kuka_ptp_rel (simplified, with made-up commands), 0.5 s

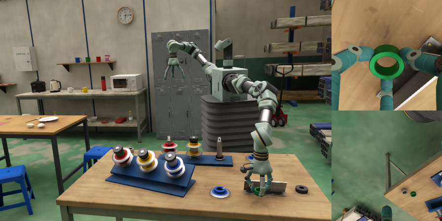R joints -28 133 56 111 -85 111 107, 373 -256 463, 0 0 -100, 0 100 0, 142, tips 0 -82 147, 71 41 147, -71 41 147. L joints 60 96 -112 54 -67 61 -116, 134 792 50, 0 0 -100, 73 -68 0, 39, tips 0 27 146, 24 -13 146, -24 -14 146. Torso joints 440. Base. Camera 595 1781 647, -7 -97 -21, -100 8 -5

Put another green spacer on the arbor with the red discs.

R: PTP_REL {A1 -0.06, A2 0.22, A3 -0.02, A4 -0.37, A5 0.03, A6 0.12, A7 -0.24}
L: PTP_REL {A1 0.20, A2 7.57, A3 15.72, A4 23.80, A5 -22.60, A6 7.78, A7 21.77}
L: GRIP(24.0)
SET_torso({t1 -1.1})
